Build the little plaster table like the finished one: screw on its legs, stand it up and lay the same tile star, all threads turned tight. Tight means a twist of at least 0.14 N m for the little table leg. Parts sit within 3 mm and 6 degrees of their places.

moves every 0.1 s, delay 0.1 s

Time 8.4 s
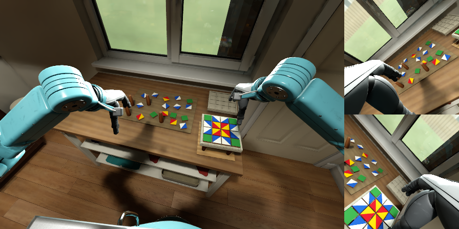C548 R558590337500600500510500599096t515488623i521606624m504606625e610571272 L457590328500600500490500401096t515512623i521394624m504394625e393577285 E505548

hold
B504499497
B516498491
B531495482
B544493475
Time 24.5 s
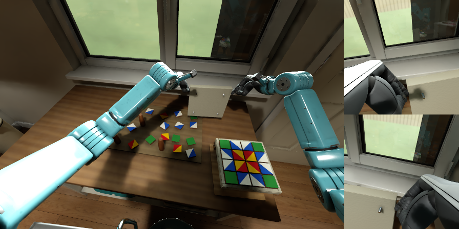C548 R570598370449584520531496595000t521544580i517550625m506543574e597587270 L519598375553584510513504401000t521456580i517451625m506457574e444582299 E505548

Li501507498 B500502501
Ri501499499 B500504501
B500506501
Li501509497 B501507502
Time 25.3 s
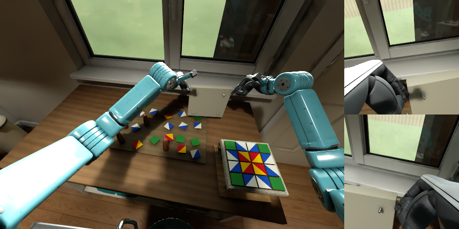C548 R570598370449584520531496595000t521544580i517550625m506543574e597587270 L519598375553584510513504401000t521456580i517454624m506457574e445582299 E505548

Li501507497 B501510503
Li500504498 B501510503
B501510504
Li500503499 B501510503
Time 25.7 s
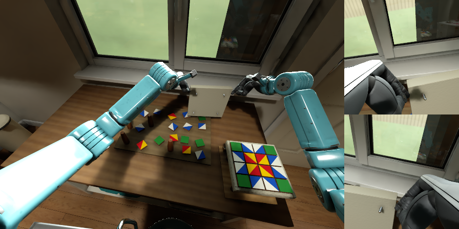C548 R570598370449584520531496595000t521544580i517551625m506543574e597587270 L519598375553584510513504401000t521457580i518455623m506457574e445582299 E505548

B501509503
Li501505498 B501508503
Li500504498 B501506502
Li500504498 B501505501
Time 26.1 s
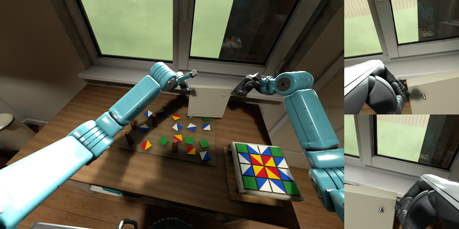C548 R570598370449584520531496595000t521544580i517551625m506543574e597587270 L519598375553584510513504401000t521456580i517453624m506457574e445582299 E505548

B500504501
Ri501498499
Li501507497 B500501501
B500501501
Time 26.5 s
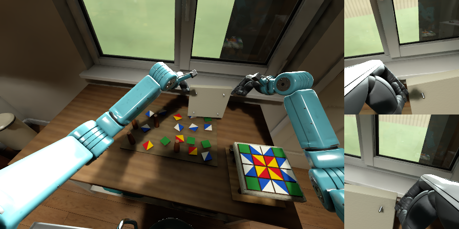C548 R570598370449584520531496595000t521544580i517551625m506543574e597587270 L519598375553584510513504401000t521456580i517449625m506457574e444582299 E505548

Li501508497 B500502501
Li501509497 B501504501
Li501510497 B501505501
B501506502
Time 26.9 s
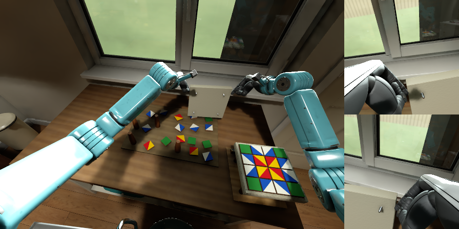C548 R569598370449584520531496595000t521544580i517550625m506543574e597587270 L519598375553584510513504401000t521456580i516448626m506457574e445582299 E505548

Ri501499499 B501508503
Li502512496 B501509503
B501509503
B501509503
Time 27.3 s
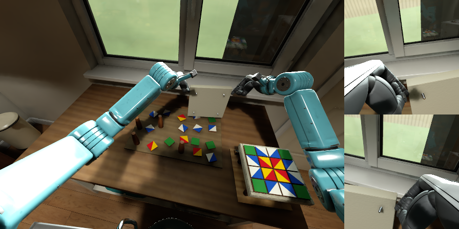C548 R570598370449584520531496595000t521544580i517550625m506543574e598587270 L519598375553584510513504401000t521456580i517452625m506457574e445582299 E505548

B501510503
B501510503
Ri501499499 B501510503
B501510503
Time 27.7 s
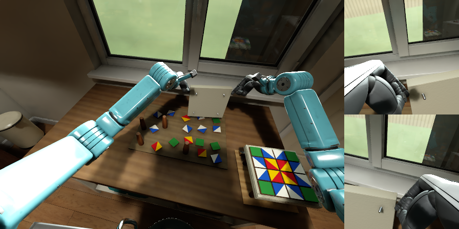C548 R570598370449584520531496595000t521544580i517550625m506543574e598587270 L519598375553584510513504401000t521456580i517453624m506457574e445582299 E505548

B501510503
Ri501499499 B501509503
Ri501499499 B501507503
Ri501500499 B500506502
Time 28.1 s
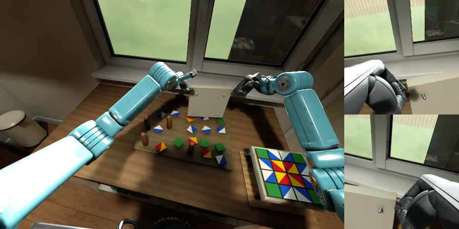C548 R570598370450584520531496595000t521544580i517550625m506543574e598587270 L519598375553584510513504401000t521456580i517453624m506457574e445582299 E505548

B500505502
B500504501
hold
Li501508497 B501501500
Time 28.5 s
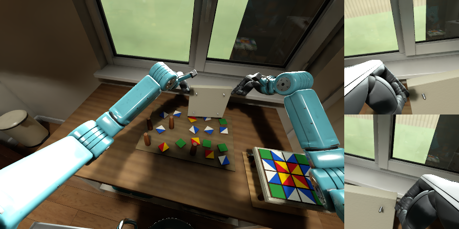C548 R570598370450584520531496595000t521544580i517551625m506543574e597587270 L519598375553584510513504401000t521456580i517453624m506457574e445582299 E505548

hold
B500502501
Ri501498499 Li501507497 B500504502
B500506502
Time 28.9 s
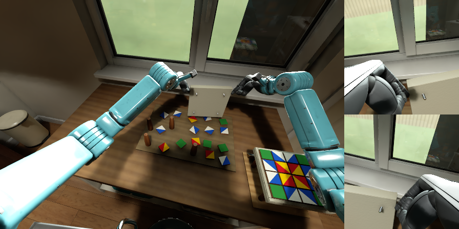C548 R570598370449584520531496595000t521544580i517552626m506543574e597587270 L519598375553584510513504401000t521456580i517454624m506457574e444582299 E505548

B501507502
Li501507497 B501508502
B501508503
Ri501497499 Li501506497 B501509503
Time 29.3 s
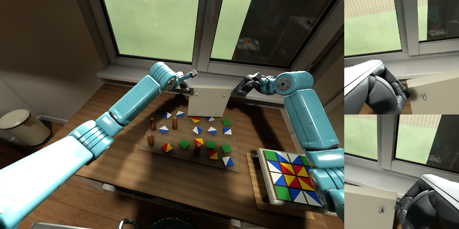C548 R570598370449584520532496595000t521544580i517551625m506543574e597587270 L519598375553584510513504401000t521457580i518456623m506457574e445582299 E505548

B501510503
Lt500499500i501505498 B501510503
Li501504498 B501510504
B501510504
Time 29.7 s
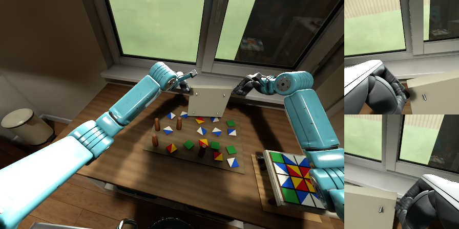C548 R570598370450584520532496595000t521544580i517551625m506543574e598587270 L519598375553584510513504401000t521457581i518456623m506457574e445582299 E505548

Li500503498 B501509503
B501509503
Ri501496498 Li500503499 B501508503
Li500502499 B501507502
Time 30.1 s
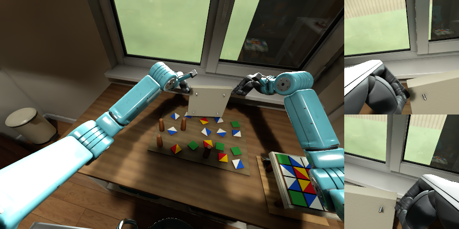C548 R570598370449584520532496595000t521544580i517551625m506543574e597587270 L519598375553584510513504401000t521457581i518455623m506457574e445582299 E505548

Li500501499 B501505501
Li500500499 B500504501
Ri501498499 Li500501499
Li500501499 B500501501
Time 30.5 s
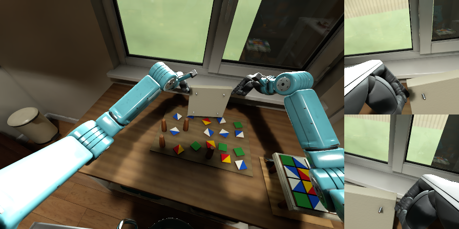C548 R570598370449584520531496595000t521544580i517550625m506543574e597587270 L519598375553584510513504401000t521456580i517453624m506457574e444582299 E505548

Li500501499 B500501501
Li500500499 B500502501
Li500500499 B501504501
Ri501499499 Li500499500 B501505501
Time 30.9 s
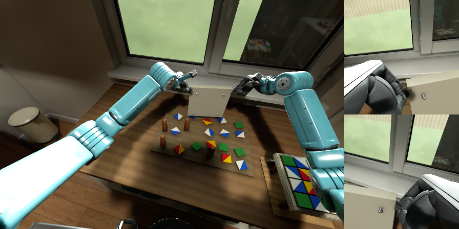C548 R570598370449584520531496595000t521544580i517550625m506543574e597587270 L519598375553584510513504401000t521456580i517453624m506457574e444582299 E505548

Li499499500 B501506502
Li499498500 B501508503
B501509503
Li500499499 B501509503
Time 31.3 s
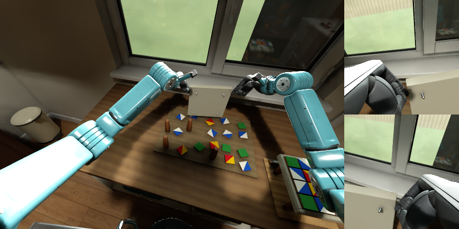C548 R569598370449584520531496595000t521544580i517550625m506543574e597587270 L519598375553584510513504401000t521456580i517450625m506457574e445582299 E505548

Ri501499499 Li500500499 B501510503
Ri501500499 B501510503
Li500501499 B501510503
Li500501499 B501510503
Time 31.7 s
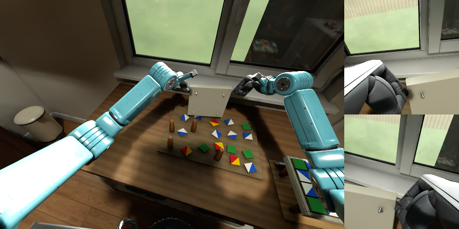C548 R569598370449584520531496595000t521544580i517550625m506543574e598587270 L519598375553584510513503401000t521456580i517449625m506457574e445582299 E505548

Li500501499 B501510503
Li500501499 B501509503
Ri501500500 Li500501499 B501507503
Li500502499 B500506502
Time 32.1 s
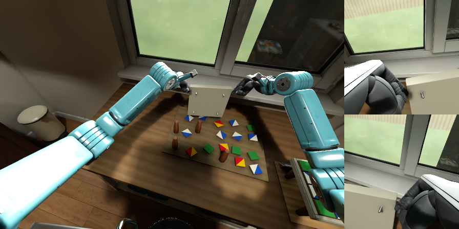C548 R570598370449584520531496595000t521544580i517550625m506543574e598587270 L519598375553584510513503401000t521456580i517449625m506457574e445582299 E505548

B500505502
B500504501
Li500502499
Li500502499 B500501501
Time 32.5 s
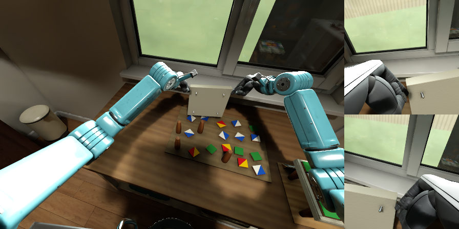C548 R569598370449584520531496595000t521544580i517552626m506543574e597587270 L519598375553584510513503401000t521456580i517449625m506457574e445582299 E505548

Ri501498499 Li500502499 B501503501
Li500502499 B501505502
Ri501498499 Li500502499 B501506502
Ri501498499 Li500502499 B500505502
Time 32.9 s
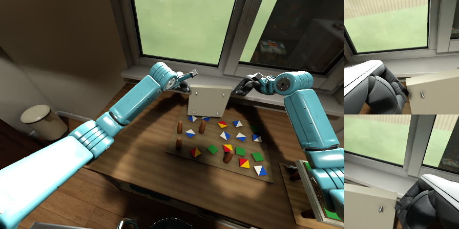C548 R569598370449584520531496595000t521544580i517551625m506543574e597587270 L519598375553584510513503401000t521456580i517449625m506457574e445582299 E505548

Ri501498499 Li500502499
Li500503499 B500501500
B501502500
Ri501498499 B502504501
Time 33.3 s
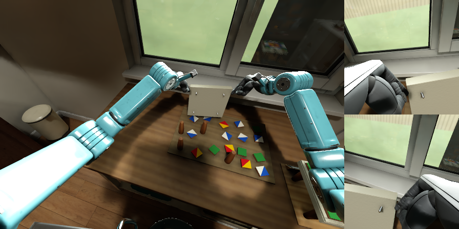C548 R569598370449584520531496595000t521544580i517551625m506543574e597587270 L519598375553584510513504401000t521456580i517449625m506457574e444582299 E505548

Li500503498 B502506502
B502507503
Ri501498499 B502507503
B503508503
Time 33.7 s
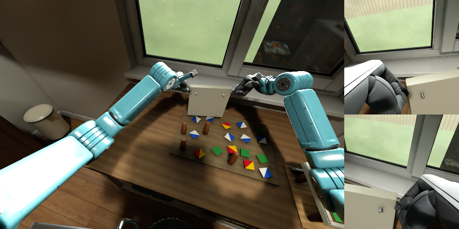C548 R569598370449584520531496595000t521544580i517551625m506543574e597587270 L519598375553584510513504401000t521456580i517450625m506457574e445582299 E505548

Li500502499 B503509503
Ri501498499 Li500502499 B503510503
Ri501498499 B503510503
B503509503
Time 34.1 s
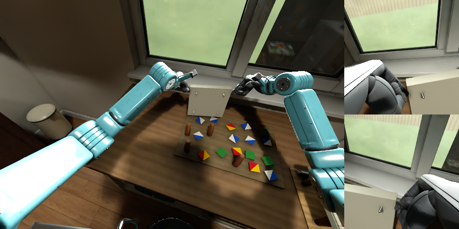C548 R570598370449584520531496595000t521544580i517551625m506543574e598587270 L519598375553584510513504401000t521456580i517450625m506457574e445582299 E505548

Ri501498499 B503509503
B503509503
B503508503
Li500501499 B502507503
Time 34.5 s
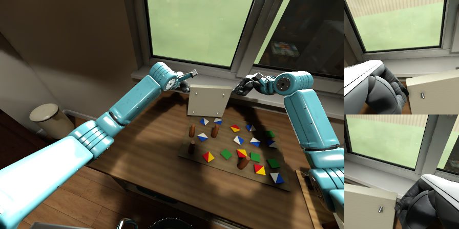C548 R570598370449584520531496595000t521544580i517550625m506543574e597587270 L519598375553584510513504401000t521456580i517450625m506457574e445582299 E505548

Li500501499 B502506502
Li500501499 B502505502
Li500501499 B501504501
Li500501499
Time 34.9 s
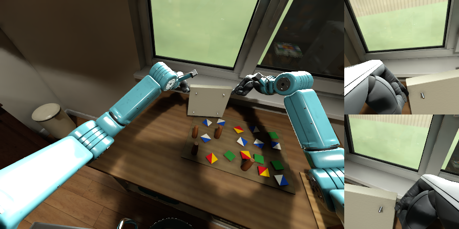C548 R570598370449584520531496595000t521544580i517550625m506543574e597587270 L519598375553584510513504401000t521456580i517450625m506457574e445582299 E505548

Li500501499
Li500501499 B501501501
Li500501499 B501503501
Li500501499 B501504501
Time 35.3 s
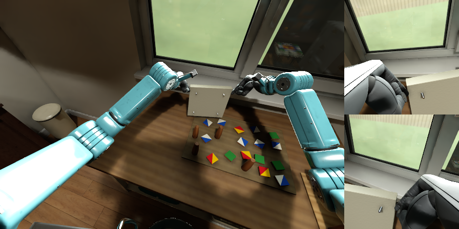C548 R569598370449584520531496595000t521544580i517550625m506543574e597587270 L519598375553584510513504401000t521456580i517450625m506457574e444582299 E505548

Ri501499499 Li500501499 B502505502
Li500501499 B503507503
B503508503
B503509503
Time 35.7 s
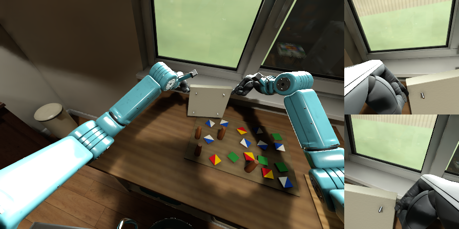C548 R569598370449584520531496595000t521544580i517550625m506543574e597587270 L519598375553584510513504401000t521456580i517450625m506457574e445582299 E505548

Li500500499 B503509503
B503510503
B503510503
Li500501499 B503509503
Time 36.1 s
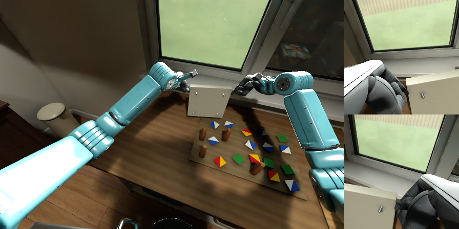C548 R569598370449584520531496595000t521544580i517550625m506543574e597587270 L519598375553584510513504401000t521456580i517449625m506457574e445582299 E505548

B503509503
B502508503
Ri501499499 B502507503
B502506502
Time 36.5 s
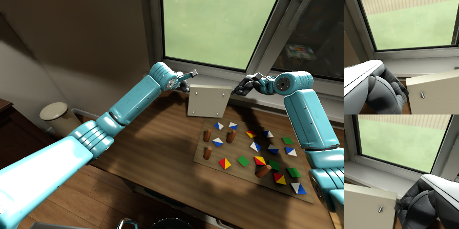C548 R570598370449584520531496595000t521544580i517550625m506543574e597587270 L519598375553584510513503401000t521456580i517449625m506457574e445582299 E505548

Ri501499499 B502505501
Ri501500499 B501503501
B500502501
hold
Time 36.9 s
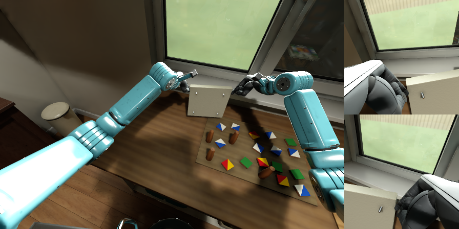C548 R570598370449584520531496595000t521544580i517551625m506543574e597587270 L519598375553584510513503401000t521456580i517449625m506457574e445582299 E505548

B501501501
B501503501
B502505501
B502506502
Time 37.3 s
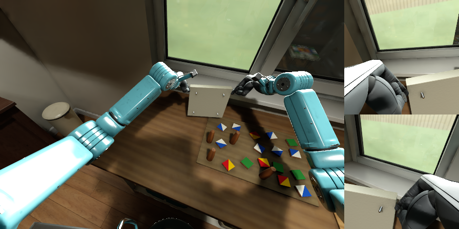C548 R569598370449584520531496595000t521544580i517551625m506543574e597587270 L519598375553584510513503401000t521456580i517449625m506457574e444582299 E505548

B502507503
Li501502499 B502508503
B503508503
B503509503
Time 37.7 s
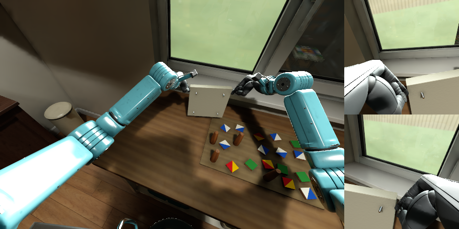C548 R569598370449584520531496595000t521544580i517551625m506543574e597587270 L519598375553584510513504401000t521456580i517449625m506457574e445582299 E505548

B503510503
B503510503
B503509503
B503509503
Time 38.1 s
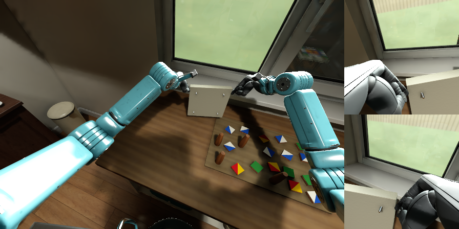C548 R570598370449584520531496595000t521544580i517551625m506543574e598587270 L519598375553584510513504401000t521456580i517449625m506457574e445582299 E505548

B503508503
Li501502499 B503507503
Ri501499499 Li501502499 B502506502
Li501502499 B501505501
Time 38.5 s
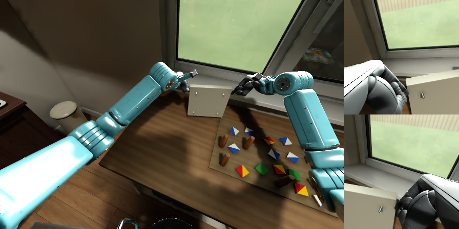C548 R570598370449584520531496595000t521544580i517551625m506543574e597587270 L519598375553584510513504401000t521456580i517449625m506457574e445582299 E505548

Li501502499 B501503501
Li501502499
Li501502499
Li501502499 B500501500
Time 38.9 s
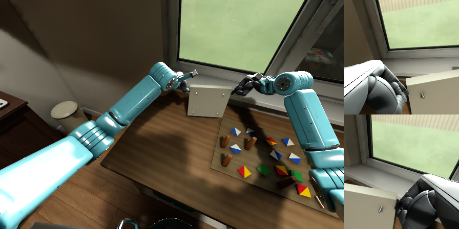C548 R569598370449584520531496595000t521544580i517551625m506543574e597587270 L519598375553584510513503401000t521456580i517449625m506457574e444582299 E505548

Li501502499 B501503501
Li501502499 B502505502
Li501502499 B502506502
Li501502499 B502507502
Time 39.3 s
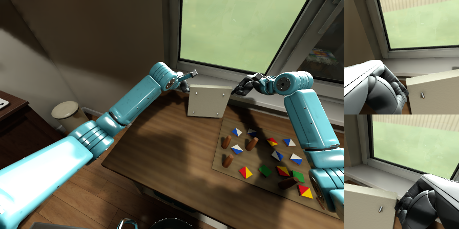C548 R569598370449584520531496595000t521544580i517551625m506543574e597587270 L519598375553584510513504401000t521456580i517449625m506457574e445582299 E505548

Li501502499 B502508503
Li501502499 B503509503
Li501502499 B503510503
Li501502499 B503510503
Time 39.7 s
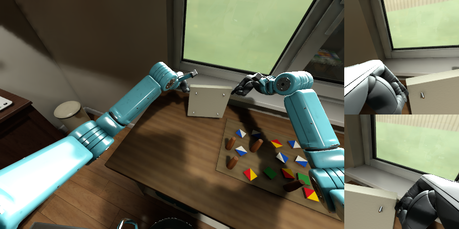C548 R569598370449584520531496595000t521544580i517551625m506543574e598587270 L519598375553584510513504401000t521456580i517449625m506457574e445582299 E505548

Li501502499 B503509504
Li501502499 B503509504
Li501502499 B503509503
B503508502
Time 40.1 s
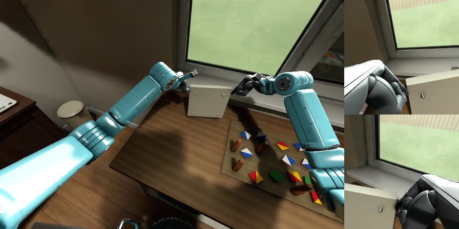C548 R569598370449584520531496595000t521544580i517551625m506543574e597587270 L519598375553584510513504401000t521456580i517450625m506457574e445582299 E505548

B502507502
B502506502
B502505502
hold
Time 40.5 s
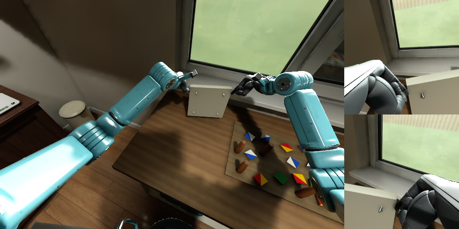C548 R569598370449584520531496595000t521544580i517551625m506543574e597587270 L519598375553584510513504401000t521456580i517450625m506457574e445582299 E505548

B500501501
B500501500
Ri501498499 B501502500
B501503501
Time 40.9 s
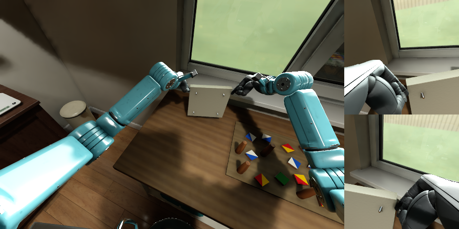C548 R569598370449584520531496595000t521544580i517551625m506543574e597587270 L519598375553584510513504401000t521456580i517450625m506457574e444582299 E505548

B501505502
B502506502
B503507502
B503508503
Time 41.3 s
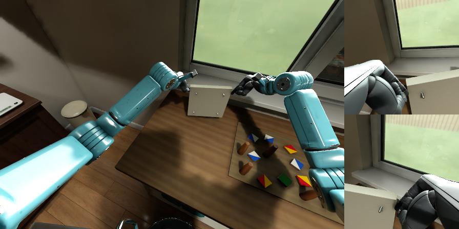C548 R570598370449584520531496595000t521544580i517551625m506543574e597587270 L519598375553584510513504401000t521456580i517450625m506457574e445582299 E505548

B503509503
Ri501499499 B503510503
B503510503
B503509504
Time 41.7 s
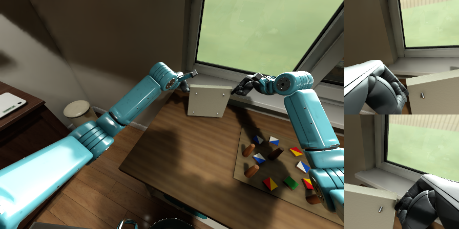C548 R569598370449584520531496595000t521544580i517550625m506543574e598587270 L519598375553584510513504401000t521456580i517450625m506457574e445582299 E505548

Li501501499 B503509504
B503509503
B502508502
B502507502
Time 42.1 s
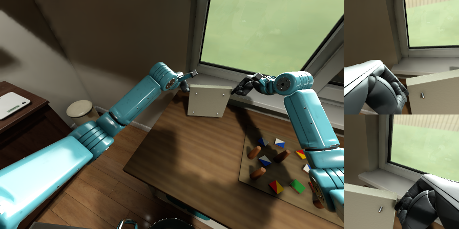C548 R570598370449584520531496595000t521544580i517550625m506543574e597587270 L519598375553584510513504401000t521456580i517449625m506457574e445582299 E505548

B502505502
B501504502
B501503501
hold
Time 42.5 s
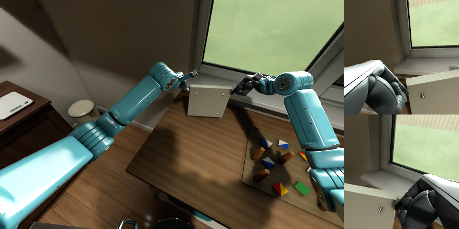C548 R569598370449584520531496595000t521544580i517550625m506543574e597587270 L519598375553584510513503401000t521456580i517449625m506457574e444582299 E505548

hold
B500502501
B501504501
B502505502
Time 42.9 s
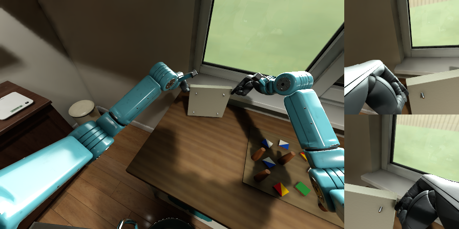C548 R569598370449584520531496595000t521544580i517550625m506543574e597587270 L519598375553584510513504401000t521456580i517449625m506457574e444582299 E505548

Ri501499499 B502506502
Ri501499499 B502507503
Ri501499499 B503508503
Ri501500499 B503509503
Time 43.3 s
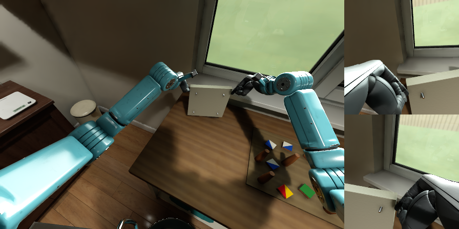C548 R569598370449584520531496595000t521544580i517550625m506543574e597587270 L519598375553584510513504401000t521456580i517449625m506457574e445582299 E505548

B503510503
B503510503
B503509503
B503509503
